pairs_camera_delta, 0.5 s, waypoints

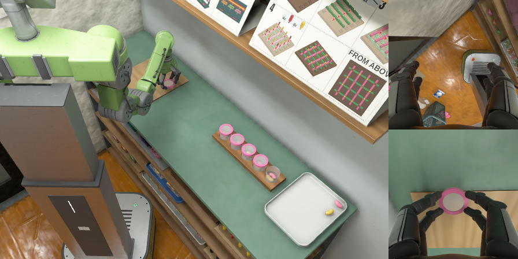R -125 -228 1814, 1 62 79, -78 50 -38, 43, tips 19 -29 146, 18 30 146, -18 29 146, -18 -29 146. L -832 -114 1735, 1 63 78, 100 1 -3, 126, tips 18 74 147, 18 -74 147, -18 -74 147, -18 74 147. Base. Camera 1333, -1 -63 -78

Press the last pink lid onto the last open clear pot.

R: position x=+131 y=+96 z=-95 rotation rx=-0.6 ry=+0.1 rz=-0.1 grip=-15 thumb thumb_x=-1 thumb_y=+19 thumb_z=-6 index index_x=+0 index_y=-29 index_z=-10 middle middle_x=+0 middle_y=-28 middle_z=-10 ring ring_x=+0 ring_y=+27 ring_z=-10 | L: position x=+0 y=+0 z=+1 rotation rx=+0.0 ry=-0.1 rz=+0.1 | base forward=+0 left=+0 turn_left=+0.0
